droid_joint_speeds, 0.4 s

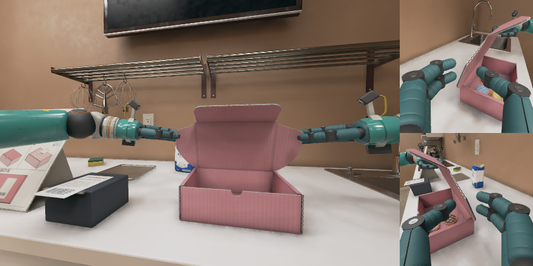R joints 53 63 -35 82 -35 44 -163, 601 -187 1087, 43 89 -14, 90 -43 0, 31, tips 0 -25 145, 12 23 146, -12 23 147. L joints 55 60 -37 81 -37 42 -161, 610 161 1088, 42 -90 -14, -91 -42 0, 31, tips 0 24 145, 12 -24 146, -12 -23 146. Torso joints 482. Base. Head 9 2. Camera 198 15 1107, 99 16 -3, 16 -99 0

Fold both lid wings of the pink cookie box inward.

[0.00, -0.09, 0.07, 0.04, -0.20, -0.04, 0.15, 0.87, 0.000, 0.011, 0.000, 0.000, -0.013, 0.000, 0.000, -0.016, 0.000, 0.05, -0.03, -0.06, 0.06, -0.05, -0.10, 0.06, 0.85, 0.000, -0.008, 0.000, 0.000, 0.010, 0.000, 0.000, 0.010, 0.000, -0.002, 0.000, 0.000, 0.000, 0.00, 0.00]
